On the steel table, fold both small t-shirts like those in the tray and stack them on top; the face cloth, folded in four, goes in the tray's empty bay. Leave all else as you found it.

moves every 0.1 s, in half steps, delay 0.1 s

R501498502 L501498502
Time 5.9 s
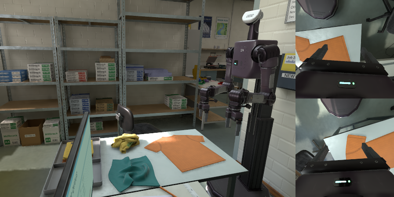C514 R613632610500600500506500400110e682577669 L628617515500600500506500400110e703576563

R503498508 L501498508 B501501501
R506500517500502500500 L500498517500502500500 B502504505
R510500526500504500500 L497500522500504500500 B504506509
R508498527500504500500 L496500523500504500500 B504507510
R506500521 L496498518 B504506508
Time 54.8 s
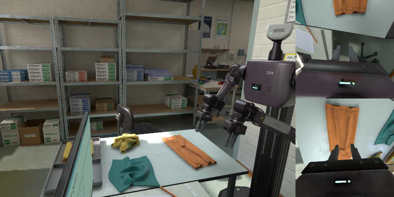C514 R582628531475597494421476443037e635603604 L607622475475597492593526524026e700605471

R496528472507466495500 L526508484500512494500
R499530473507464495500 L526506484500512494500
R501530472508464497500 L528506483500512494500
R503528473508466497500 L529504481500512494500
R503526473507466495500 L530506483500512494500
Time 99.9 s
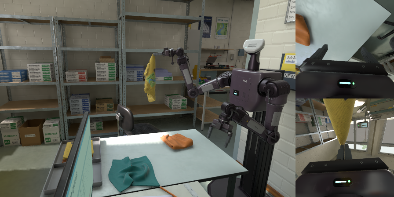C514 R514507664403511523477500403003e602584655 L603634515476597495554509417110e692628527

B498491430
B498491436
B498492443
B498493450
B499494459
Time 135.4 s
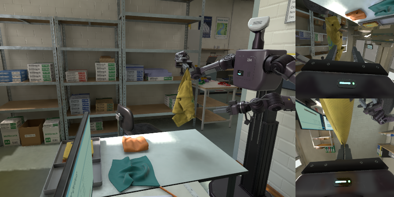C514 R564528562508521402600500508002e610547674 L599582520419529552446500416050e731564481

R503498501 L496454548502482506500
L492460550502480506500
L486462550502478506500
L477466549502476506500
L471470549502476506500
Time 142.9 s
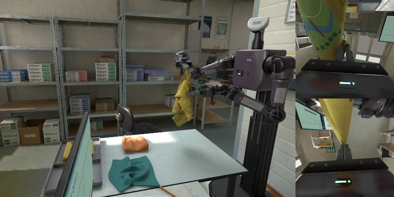C514 R564528562508521402600500508002e610547674 L564568547402517499501500400004e699593529

L502498499500500500497
hold
hold
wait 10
L505498496
L507496495497500499500
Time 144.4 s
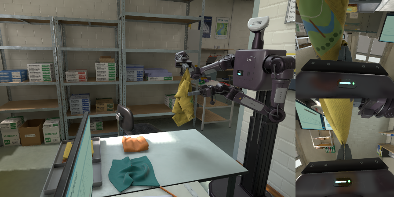C514 R564528562508521402600500508002e610547674 L564567547402518499501500400000e699593529

L510494492493502498500
L511492490490502497500
L514492486486504497500
L518488485483504495500
L521484482478504493500
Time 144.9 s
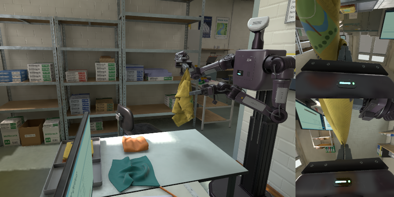C514 R564528562508521402600500508002e610547674 L567566544402521499498489401000e700593525

L522480479476506492500
L523478477473506491500
L523476477469506490500
L523474477469508490500
L522472477469508490500
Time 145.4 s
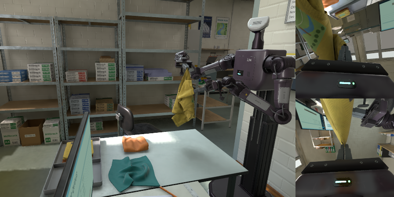C514 R564528562508521402600500508002e610547674 L572560539404528499491465407000e699592517

L520472478467506491500
L518470479469506490500
L518468479471506489500
L518466479471506489500
L516462479471506491500
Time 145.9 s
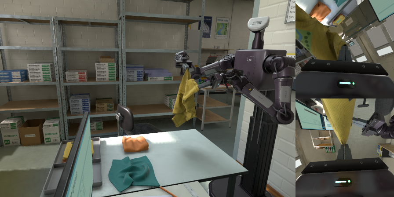C514 R564528562508521402600500508002e610547674 L577552533407536495481440422000e693589507

L514462480471506491500
L514462480471506491500
L513462483473506491500
L510462486473506491500
L508464487471506491500
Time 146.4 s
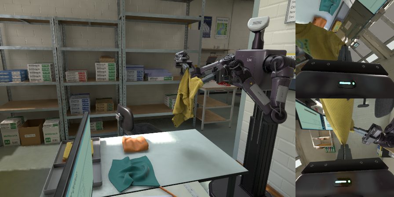C514 R564528562508521402600500508002e610547674 L580541527410542489470422445000e682588510

L507468489474506492500
L505470492478506491500
L505470492478504493500
L504472494479504495500
L504474494481504494500
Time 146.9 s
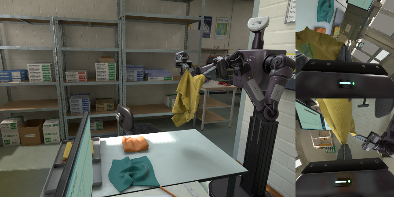C514 R564528562508521402600500508002e610547674 L581534525412545484463415464000e673585510

L504474494481504494500
L504476494483504493500
L505480496483504495500
L504482499486504497500
L504486499488502496500
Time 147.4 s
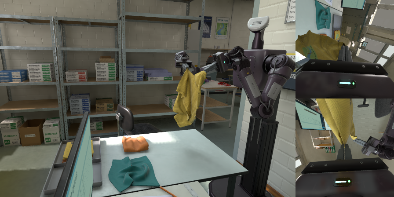C514 R564528562508521402600500508002e610547674 L581528523414547480457412481000e665581510

L503488497490502497500
L503492497493502498500
L504494499
L504496499497500499500
hold
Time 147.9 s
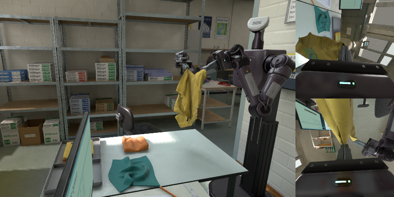C514 R564528562508521402600500508002e610547674 L581525523415547478455412487000e662579510

hold
hold
hold
hold
hold
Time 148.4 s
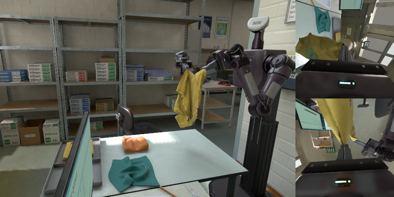C514 R564528562508521402600500508002e610547674 L581525523415547478454412488000e661579509

hold
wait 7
R504498499500500500540
R503498497500500500540
R505498496500500500540
R506500494500500500540
